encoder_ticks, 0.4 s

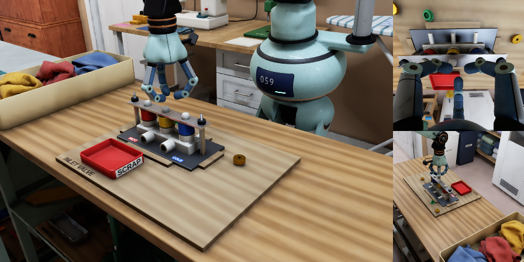R joints -4 38 77 0 56 -57, 577 45 133, 0 1 -100, 48 88 0, 23, tips 0 -20 133, 17 10 132, -17 10 132. Torso joints 270. Base. Camera 1068 603 436, -64 -62 -46, -68 73 -4
1999,2483,2928,2044,2688,1399,23,0,-20,133,17,10,132,-17,10,132,270,0,0,2048

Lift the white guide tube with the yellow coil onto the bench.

2014,2489,2923,2044,2688,1377,24,0,-21,132,18,10,132,-17,10,132,270,0,0,2048
